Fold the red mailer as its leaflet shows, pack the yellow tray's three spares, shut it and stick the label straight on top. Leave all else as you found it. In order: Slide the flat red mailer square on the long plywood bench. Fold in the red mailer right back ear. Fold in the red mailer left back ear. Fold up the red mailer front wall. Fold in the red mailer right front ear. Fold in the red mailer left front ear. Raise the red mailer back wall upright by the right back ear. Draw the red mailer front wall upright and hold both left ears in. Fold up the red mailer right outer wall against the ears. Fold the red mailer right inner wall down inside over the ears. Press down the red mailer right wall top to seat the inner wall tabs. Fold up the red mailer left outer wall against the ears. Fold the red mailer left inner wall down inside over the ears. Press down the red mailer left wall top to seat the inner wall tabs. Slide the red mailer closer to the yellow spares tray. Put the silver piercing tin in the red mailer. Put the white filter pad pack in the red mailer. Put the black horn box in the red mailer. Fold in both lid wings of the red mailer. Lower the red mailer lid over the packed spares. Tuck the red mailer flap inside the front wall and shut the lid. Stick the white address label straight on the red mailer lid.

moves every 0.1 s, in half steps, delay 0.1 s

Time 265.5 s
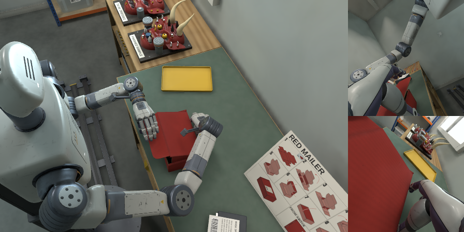C558 R526783407500600500476500597096t515488623i523606624m506606625r490540566l479539560e501726311 L471761390517573434465567566096t515512623i521396625m504394626r488393622l472395602e381761421

L524510510503482499500
L523508507501480498500
R500500500500500500500 L527508509503482499500t497500500
Ri502501500 L529506509503484499500
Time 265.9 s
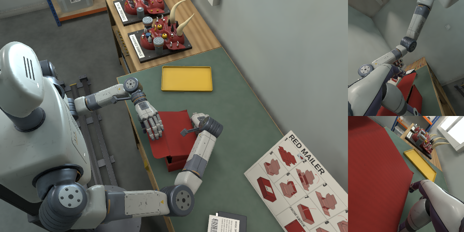C558 R526783407500600500477500597096t515488623i522605624m506606625r490540566l479539560e501726311 L476763392526574438457566562096t518513623i521396625m504394626r488393622l472395602e380762419

R497500501 L530506510503484499500t495499500
Ri503501500 L529504509501486498500
L529504509501486496500t495498500e511504483
Rt501499500i504501500 L527504509501488496500t495498500
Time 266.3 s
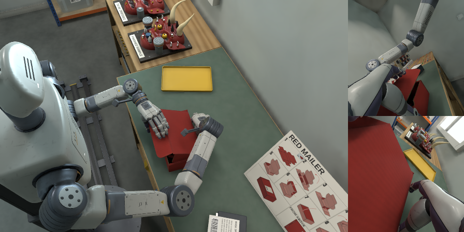C558 R527783407500600500477500597096t515488623i522606624m506606625r490540566l479539560e501726311 L481764394533575443451566558096t517513623i521396625m504394626r488393622l472395602e381762416

Ri504501500 L517502505
Lt495498500
Ri505501500 Lt495498500m497502500
Rt502501500 L506504502t494499500
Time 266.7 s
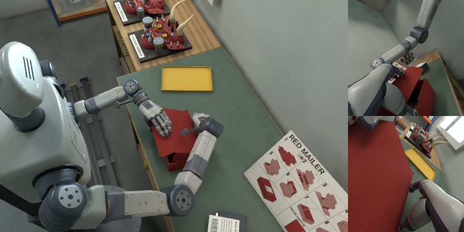C558 R527783407500600500478500598096t514487623i522606624m506606625r490540566l479539560e501726311 L483764394537574444450566556096t516512623i521396625m506392625r488392621l472395602e381763415

L506504502501500503500r500502501
Lm496503501
Rt502502501i505501500 Lt495498500
Lt496497500m496505502
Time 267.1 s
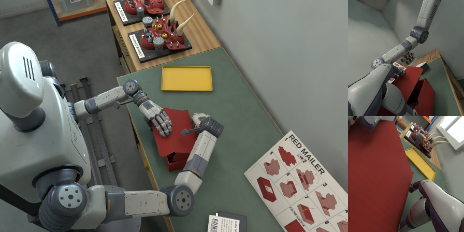C558 R527783407500600500478500598096t515488623i523606624m506606625r490540566l479539560e501726311 L484764394537574444450567555096t514512623i521396625m506392625r487392622l472395602e381763414

Ri506501500 Lt496497500m495505501r500503500
Lt497497500m495505501
Lm495505501
Lt497498500m495505501r500502501
Lt497497500m495505501
Lt497497500m494506501
Lt497498500
Rt501499500
Lt497498500
Ri505502499 Lm495507502
hold
Rt502498499 Lr501502500
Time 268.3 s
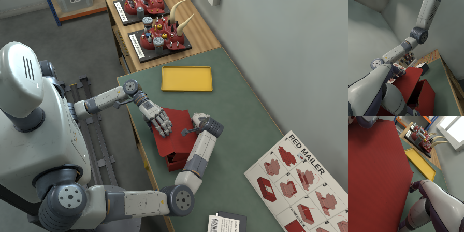C558 R527783406500600500478501598096t515489623i524605624m506606625r490540566l479539560e501726311 L483764394537574444451567555096t516507623i521396625m504393625r487394622l472395602e381763414

Lm495507501
Lr501501500
Lm495507501
Rt500499500 Lr501501501
Ri505501499 Lt495499500m495508501
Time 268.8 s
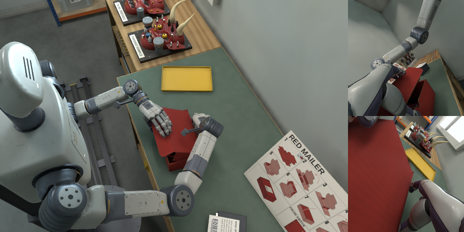C558 R527783406500600499478501598096t515487623i524606624m506606625r490540566l479539560e501726311 L483764394537574444450567555096t516508623i521396625m504393625r487394622l472395602e381763414

Rt502499500i505500500
Rt504499499i505499500 Lr501501500
Ri505498500
Rt503501500i505496501
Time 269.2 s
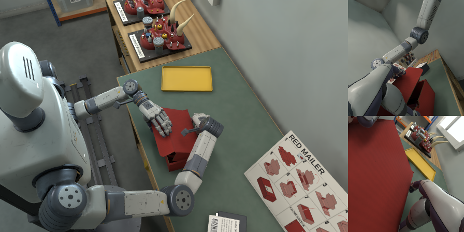C558 R527783406500600499478501598096t515485621i524604624m506606625r490540566l479539560e501726311 L483764394537574444451567555096t516509623i521396625m504393625r487394622l472395602e381763414

Rt504503501i504495502 Lt496498500
Rt503503501i504495502 Lr501500500
Rt503503501i504494502
Ri504494501 Lm496509501
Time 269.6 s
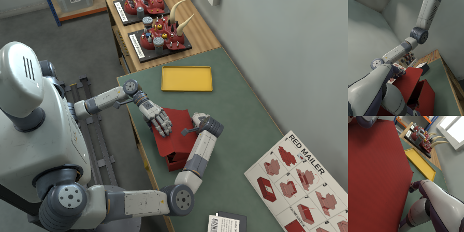C558 R527783407500600500478500598096t515487622i524602625m506606625r490540566l479539560e501726311 L483764394537574444451567555096t516508623i521396625m504393625r488393622l472395602e381763414

Rt503501499i504494501
Rt503498499i504494501 Lr501501500
Rt503497499i504493502 Lm496509502
Rt503497499i504492502
hold
Rt503499500i504495501 Lt496499500
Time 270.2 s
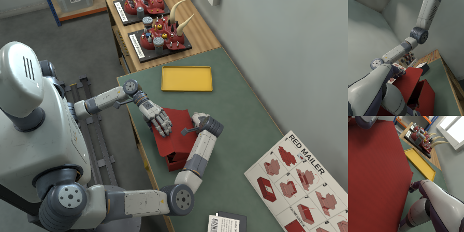C558 R527783407500600500478500598096t515483619i523597626m506606625r490540566l479539560e501726311 L483764394537574444451567555096t516508623i521396625m504393625r488393621l472395602e381763414

Lm496510501
Ri504495501 Lr500501501
hold
Ri503495501
L510506506501496503500
L518506509501488498500e497498503
L523506513501484496500e491498505
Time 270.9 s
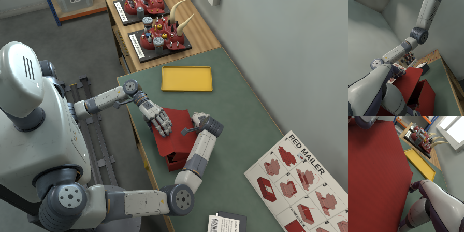C558 R527783407500600500478500598096t514484620i523597626m506606625r490540566l479539560e501726311 L484763394539573444450568554096t516508623i521396625m505393625r488393622l472395602e380763414

L524506516500482496500e490498504
L526506517500482496500m493511502r499499499e493500501
L527508517501480498500m492513502e495500502
L531510519501480503500e501498509
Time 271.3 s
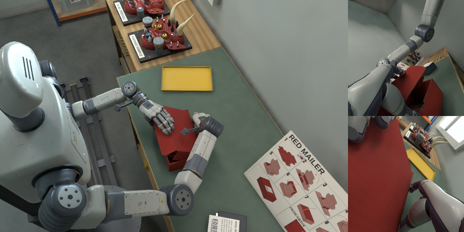C558 R527783407500600500478500598096t513484620i522596626m506606625r490540566l479539560e501726311 L487762396549570448450572549096t514508623i521396625m510390624r488394622l472395602e378762414

Ri505495501 L534514518500482504500t500499500m490517503e506498513
L530516516501486507500m489519504
Lm488522504
Ri506495501 Lt502503501i497504501m487524504
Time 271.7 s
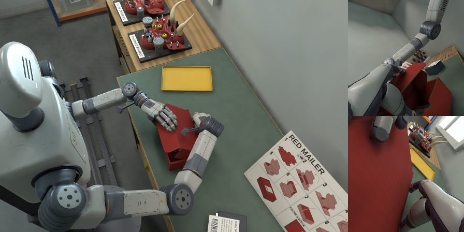C558 R528783407500600500479500598096t512484620i522596626m506606625r490540566l479539560e501725311 L491761397555568451450574545096t514507623i524390623m505386623r487393621l472395602e378762415

Ri506496501 Lt500503501m496522503
Lt499503500i492509503m498521502
Ri506496501 Li491511504m500521502r502499500
Ri506497501 Lt498499500i490512504
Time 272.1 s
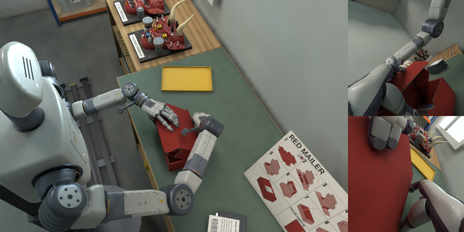C558 R527783407500600500478500598096t513484620i522596627m506606625r490540566l479539560e501726311 L492761398555567451449574544096t516512623i527388622m496393625r485395622l472395602e378762415

Lt498498500i489513504m502520501
Ri507497500 Lt498497500i488514504m503519501
Ri507497500 Lt498496500i488515504m504519501
Lt498497501i489515505
Ri506497501 Lt498497501i488516504m505518501
Ri506496501 Li488517504m505518501
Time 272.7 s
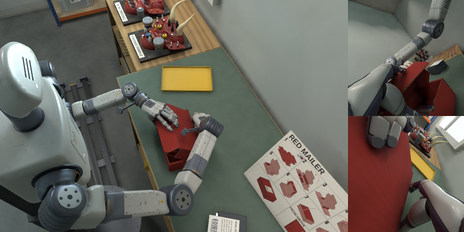C558 R527783407500600500479500598096t514484620i523597626m506606625r490540566l479539560e501726311 L492761398556567451449574543096t516511623i527389622m497394625r486395622l472395602e378762415

Ri506497501 Lt497497500i487519505m506518501
Ri506498500 L510520506i487520505
Li486522505m506518501
Lt497499500i486523505m507518500
L507514505i485524505
L504504501i485525505m508518500
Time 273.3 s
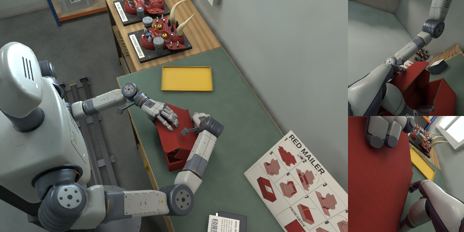C558 R527783407500600500479500598096t514484620i523597626m506606625r490540566l479539560e501726311 L492761398556567451449574543096t516509623i526390622m499394625r487395622l472395602e378762414

Ri505498501 L502502501i485526505m508517501
Ri505497501 L504506501t496498500i489526505m508516501
Li492525505m508515501
Li493525504m508513500
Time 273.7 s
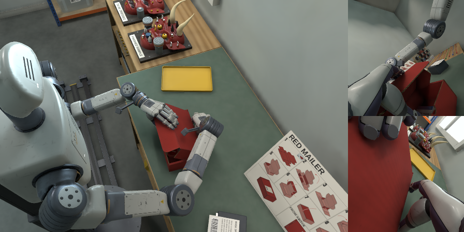C558 R527783407500600500478500598096t514484620i524597626m506606625r490540566l479539560e501726311 L491759397556568452447573542096t516509623i516393623m501397626r487394622l472395602e377762414

Lt496499500i494524504m508513500
Ri505497500 Li495523504m508512500
Ri505498500 Lt495499500m508511500
Ri504498501 Li498523505m508510501
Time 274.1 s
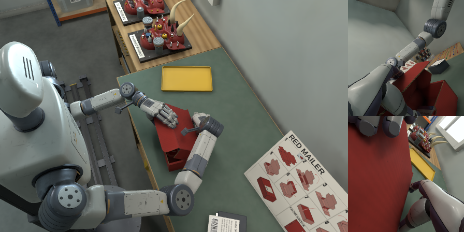C558 R527783407500600500479500598096t515483620i524596626m506606625r490540566l479539560e501726311 L491759398556568453446573542096t516509623i514395624m504398626r488393622l472395602e376762414

Ri504497501 Lm507509501
Ri504497501 Li499523505m507509501
Ri505498500 Li499522505m506508501
Ri505499500 Li500522504m505507500
Rt503500500i505500500
Lt495498500i500521504m504505500
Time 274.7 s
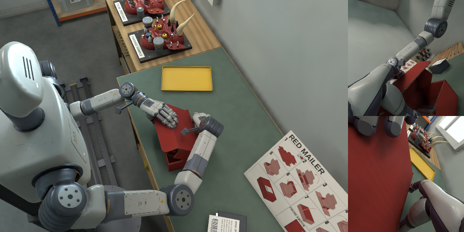C558 R527783407500600500479500598096t515483620i523596627m506606625r490540566l479539560e501726311 L491759398557568453446573541096t516509623i517396624m506398626r488393622l472395602e376762414

Li501520504
Ri506500500 Li501519504m503503500
Lt496499500i501518504m502503500
Li502518504m502502500
Ri506500500 Lm502501500
Lt496499500i502517504m501501500
Li502517504m501500500
Lt496499500i503516504
Ri506501500 Li503516503m500499500
Li502515503
Li502514503m500499500
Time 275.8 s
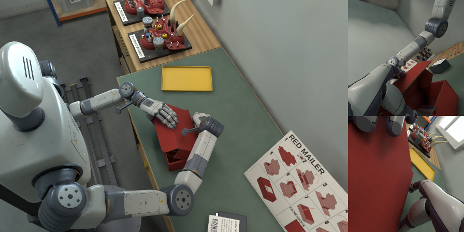C558 R528783407500600500479500598096t515483620i523598626m506606625r490540566l479539560e501726311 L491759398557568453446573541096t517509623i520396625m507395626r488393622l472395602e376762414

Li502513503m500499500
Li502512503m499499500
Ri507501499 Lm498499500
Li503511503m497499500
Ri507502499 Li503510503
hold
Li503509503
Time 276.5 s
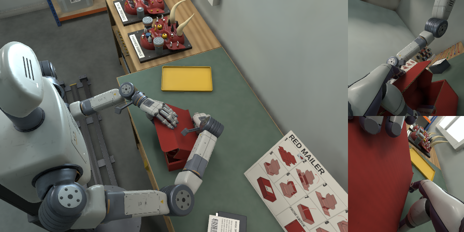C558 R528783407500600500479501598096t515484620i523598626m506606625r490540566l479539560e501726311 L491759398557568453445573541096t517509623i520394624m504394626r488393622l472395602e376762414

Ri506501500 Li504509503
L508510497503508508500i504510503
L505500498503506510500
Ri506500500 L504492501502504512500i502510503
